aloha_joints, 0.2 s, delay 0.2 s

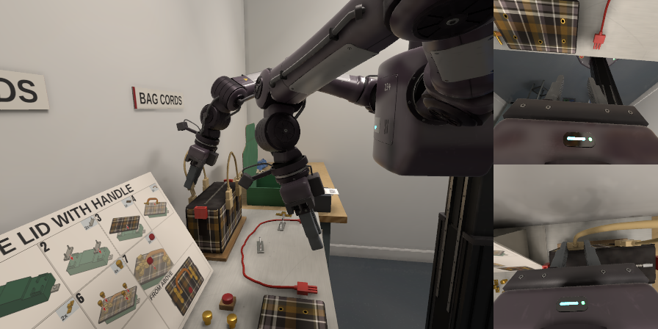R joints 110 -3 -121 61 -60 9 -21, 662 25 201, 42 0 -91, 1 -100 0, 31. L joints 124 57 -127 125 -83 27 -30, 314 259 172, -34 0 -94, -1 -100 0, 46. Torso joints 752. Base. Camera 344 735 410, 20 -96 -21, -98 -20 -3
[2.157, 1.000, -2.223, 2.185, -1.455, 0.470, -0.532, 0.42, 1.914, -0.060, -2.105, 1.072, -1.054, 0.163, -0.375, 0.28, 0.752, 0.000, 0.000, 0.000]

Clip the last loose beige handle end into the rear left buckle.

[2.157, 1.001, -2.223, 2.185, -1.455, 0.470, -0.532, 0.42, 1.890, -0.081, -2.114, 1.029, -1.054, 0.177, -0.384, 0.26, 0.752, 0.000, 0.000, 0.000]
